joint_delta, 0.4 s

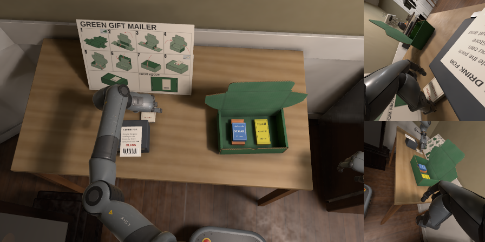R joints -15 58 13 135 82 -76 -25, 414 -291 147, -1 0 -100, 57 82 0, 23, tips 17 19 124, 26 74 125, 6 44 74, -13 40 67. L joints 34 62 -30 64 112 -69 -100, 610 422 43, 31 -3 -95, -10 99 -6, 51, tips 17 -1 123, 28 -93 125, 6 -44 74, -13 -40 66. Torso joints 662. Base. Camera 145 216 1213, 34 5 -94, 12 -99 -2

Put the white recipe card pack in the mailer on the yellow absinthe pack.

R502501498500499500501499t500500500i500500500m500500500r500500500 L514456494434487487447494t499498500i500503500m500500500r500500500 B500500500
